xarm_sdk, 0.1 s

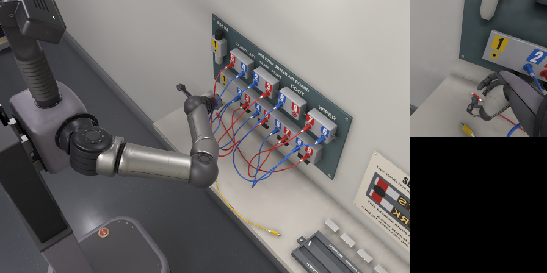R 540 -7 83, 6 53 -85, 99 -13 -1, 9, tips 14 24 90, 14 55 92, 5 37 62, -8 34 55. Base. Camera -103 -914 1269, 36 52 -77, 80 -60 -4
arm.set_servo_cartesian([539.5, -7.1, 83.3, -179.5, -32.1, 82.2])
arm.set_gripper_position(97)
arm.move_thumb(14.0, 24.0, 90.3)
arm.move_index(14.4, 55.2, 91.7)
arm.move_middle(5.2, 36.5, 62.0)
arm.move_ring(-8.2, 33.9, 55.4)
base.move(0.0, 0.0, 0.0)

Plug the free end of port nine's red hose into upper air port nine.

arm.set_servo_cartesian([568.6, -36.3, 41.6, -179.7, -32.1, 82.2])
arm.set_gripper_position(99)
arm.move_thumb(13.7, 23.7, 90.5)
arm.move_index(14.1, 55.4, 91.6)
arm.move_middle(5.1, 37.0, 61.3)
arm.move_ring(-8.2, 33.9, 55.5)
base.move(0.1, 0.0, 0.0)
